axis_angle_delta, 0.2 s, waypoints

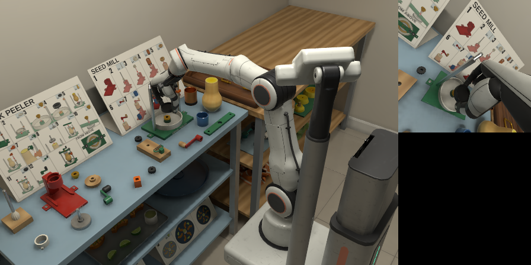R 688 -106 106, -3 -15 -99, 100 -7 -2, 33, tips 21 30 177, 21 104 178, 9 64 89, -14 60 80, -31 59 73. Base. Camera -325 853 985, 53 -60 -59, -77 -64 -4

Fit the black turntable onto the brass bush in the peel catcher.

position: 1.5 -0.6 -1.4; rotation: -0.02 -0.09 1.00 4.4; gripper: 1.7; thumb: 0.1 2.0 -0.4; index: 0.2 -2.0 -0.4; middle: 0.0 0.0 0.0; ring: 0.0 0.0 0.0; little: 0.1 0.0 0.0
